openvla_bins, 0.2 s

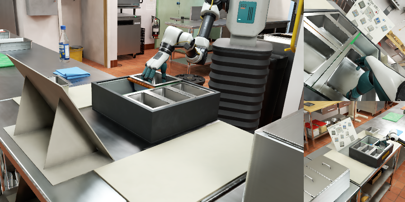R 24 -76 1333, -1 92 40, -73 26 -63, 86, tips 8 -2 125, 23 112 122, 4 86 125, -13 111 120, -19 34 62. Base. Camera 1395, 4 -94 -35

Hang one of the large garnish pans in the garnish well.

128 131 129 128 128 128 254 128 128 128 128 128 128 128 128 128 128 128 128 128 128 128 128 128 128
